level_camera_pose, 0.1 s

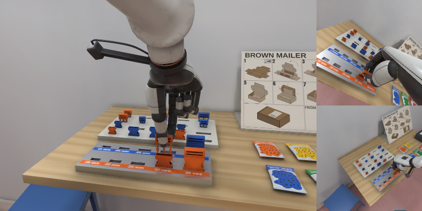R 13 218 471, 0 100 3, 22 -3 98, 7, tips 21 51 176, 34 79 178, 8 80 178, -15 61 80, -31 60 73. Base. Camera 318, 0 30 96, 100 1 0
R503555368500600503522497598007t500500500i500500500m500500500r500500500l500500500 B500500500

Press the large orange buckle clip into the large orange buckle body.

R503556367500600503522497598000t501512496i499494498m500495498r500501500l501500500
